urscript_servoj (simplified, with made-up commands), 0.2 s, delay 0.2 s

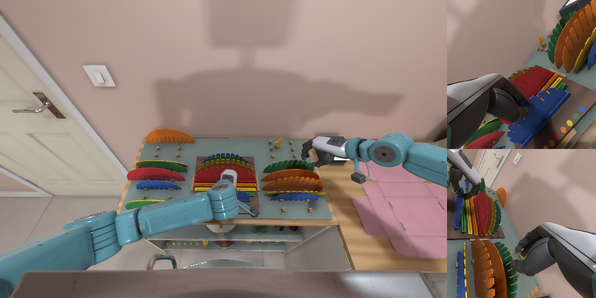R joints 48 71 -73 104 78 -26 -11, 449 -297 215, 11 9 -99, 77 63 14, 20, tips 15 30 124, 21 64 126, 4 64 125. L joints 31 11 -76 98 -9 -83 69, 383 -16 126, 8 7 -99, -99 14 -7, 0, tips 15 -40 124, 21 -53 125, 4 -51 125. Torso joints 476. Base. Head 0 52. Camera 100 0 725, 61 0 -79, 0 -100 0
right: servoj([0.8432, 1.2337, -1.2660, 1.8126, 1.3682, -0.4473, -0.1857])
right: rq_move(203)
right: set_thumb([0.015, 0.030, 0.124])
right: set_index([0.021, 0.064, 0.126])
right: set_middle([0.004, 0.064, 0.125])
left: servoj([0.5478, 0.1857, -1.3299, 1.7024, -0.1525, -1.4472, 1.1959])
left: rq_move(255)
left: set_thumb([0.015, -0.040, 0.124])
left: set_index([0.021, -0.053, 0.125])
left: set_middle([0.004, -0.051, 0.125])
set_torso([0.476])
set_base([0.000, 0.000, 0.0000])
set_head([-0.0006, 0.9084])

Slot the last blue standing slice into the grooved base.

right: servoj([0.8431, 1.2337, -1.2660, 1.8121, 1.3696, -0.4469, -0.1872])
right: rq_move(204)
right: set_index([0.021, 0.064, 0.125])
left: servoj([0.5299, 0.2110, -1.3224, 1.7027, -0.1573, -1.3908, 1.2180])
left: set_thumb([0.015, -0.049, 0.121])
left: set_index([0.020, -0.047, 0.123])
left: set_middle([0.005, -0.047, 0.123])
set_head([-0.0029, 0.9068])
